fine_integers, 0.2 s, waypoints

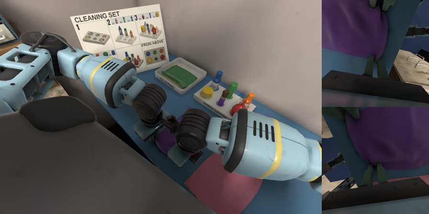R 360 77 -6, 1 0 -100, 98 -18 1, 12. L 362 203 -2, 0 -1 -100, -98 18 0, 12. Base. Head 36 52. Camera 188 44 482, 50 36 -79, 59 -81 0
35994,7685,-558,24114,20095,166,1239,36247,20344,-222,20130,-24086,125,1162,0,0,0,6287,9078

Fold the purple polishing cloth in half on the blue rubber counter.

35726,7736,-855,24119,20112,14,1722,35982,20368,-223,20115,-24085,107,1866,10,-1,-1,6272,9079
